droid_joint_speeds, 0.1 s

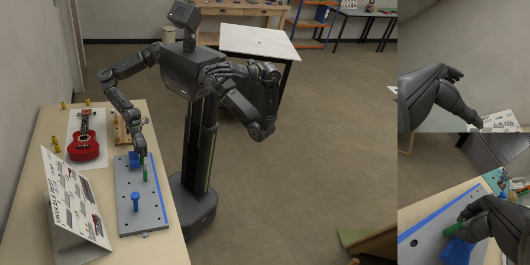R joints 66 26 -99 107 51 -42 17, 395 60 911, 2 1 -100, 27 96 1, 12, tips 12 26 104, 20 50 105, 4 51 105, -9 36 47, -18 35 42. L joints -1 63 74 120 115 -74 19, 312 383 1432, 56 -64 -53, -66 4 -75, 81, tips 13 10 103, 18 -89 104, 3 -90 105, -11 -90 102, -24 -88 86. Torso joints 822. Base. Camera 1039 948 1844, -62 -52 -58, -69 72 9

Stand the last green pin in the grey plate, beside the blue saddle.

[0.00, -0.01, 0.00, -0.01, 0.01, 0.00, -0.01, 1.00, 0.000, 0.000, 0.000, -0.003, -0.021, -0.006, 0.000, 0.000, 0.000, 0.000, 0.000, 0.000, 0.000, 0.000, 0.000, 0.00, 0.00, -0.01, -0.01, 0.00, 0.01, -0.01, 0.00, 0.000, 0.000, 0.000, 0.000, 0.000, 0.000, 0.000, 0.000, 0.000, 0.000, 0.000, 0.000, 0.000, 0.000, 0.000, 0.000, 0.000, 0.000, 0.00]
